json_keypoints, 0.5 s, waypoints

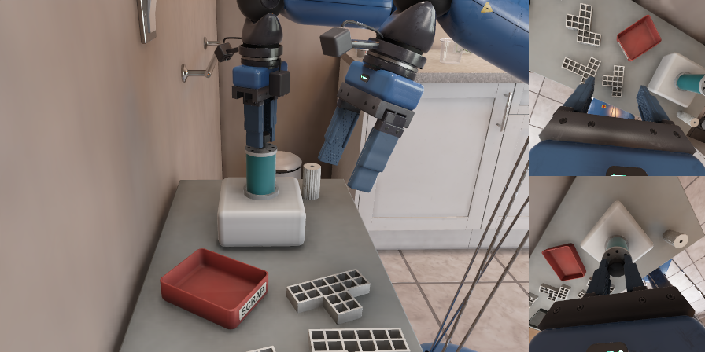R 542 127 181, 0 0 -100, -30 -96 0, 28. L 385 299 215, 30 19 -93, 53 -85 0, 76. Base. Camera 353 809 428, 23 -88 -41, -97 -26 1
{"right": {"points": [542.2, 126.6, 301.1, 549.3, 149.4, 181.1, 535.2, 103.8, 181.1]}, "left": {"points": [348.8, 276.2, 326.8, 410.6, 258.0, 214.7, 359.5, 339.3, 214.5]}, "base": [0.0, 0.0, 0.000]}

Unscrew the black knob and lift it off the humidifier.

{"right": {"points": [541.5, 126.5, 301.8, 529.5, 152.8, 181.9, 553.5, 100.3, 181.8]}, "left": {"points": [348.3, 276.3, 326.9, 410.1, 258.1, 214.9, 359.0, 339.5, 214.7]}}
